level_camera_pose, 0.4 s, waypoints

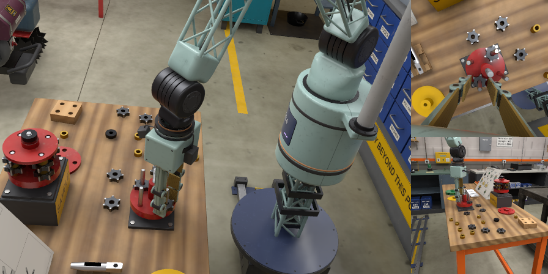R 11 852 773, 0 100 0, 46 0 89, 51. Camera 924, 8 63 77, 99 -13 0
R503713443500600500546500589051

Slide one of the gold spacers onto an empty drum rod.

R503708443500600500546500589051
